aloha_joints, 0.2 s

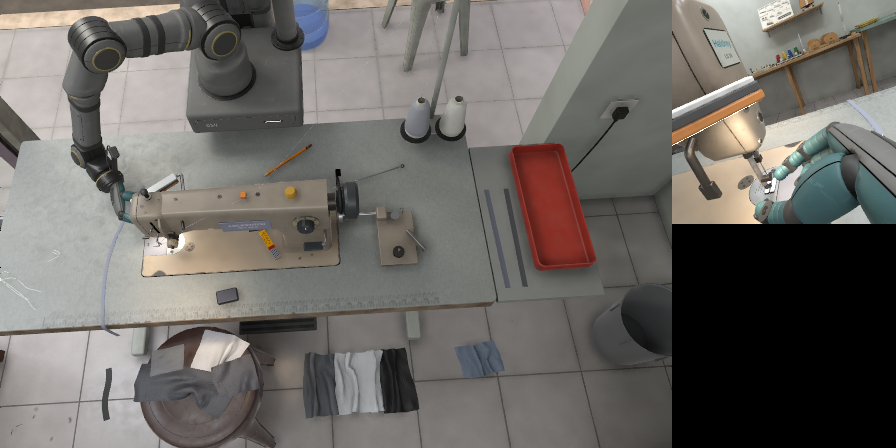R joints 56 59 -3 100 80 76 -81, 404 -186 810, 22 89 -39, 97 -25 -3, 14, tips 13 20 105, 13 58 105, 6 36 62. Torso joints 522. Base. Camera 990 253 1942, -43 0 -91, 6 100 -2
[0.977, 1.021, -0.059, 1.742, 1.392, 1.331, -1.414, 0.17, 0.013, 0.020, 0.105, 0.013, 0.058, 0.105, 0.006, 0.036, 0.062, 0.522, 0.000, 0.000, 0.000]

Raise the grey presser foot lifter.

[1.022, 1.038, -0.045, 1.842, 1.511, 1.372, -1.406, 0.17, 0.013, 0.020, 0.105, 0.013, 0.058, 0.105, 0.005, 0.036, 0.062, 0.521, 0.000, 0.000, 0.000]
